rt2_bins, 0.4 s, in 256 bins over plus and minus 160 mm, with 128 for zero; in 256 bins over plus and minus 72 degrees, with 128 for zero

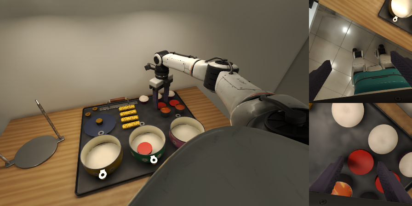R 484 -601 32, -1 0 -100, -9 -100 0, 72. L 333 68 469, 0 0 -100, 0 -100 0, 128. Base. Head -53 39. Camera 122 -68 556, 47 -62 -63, -79 -61 0

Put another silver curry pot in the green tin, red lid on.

0 128 127 118 128 128 128 112 128 128 128 128 128 128 0 128 128 128 128 128
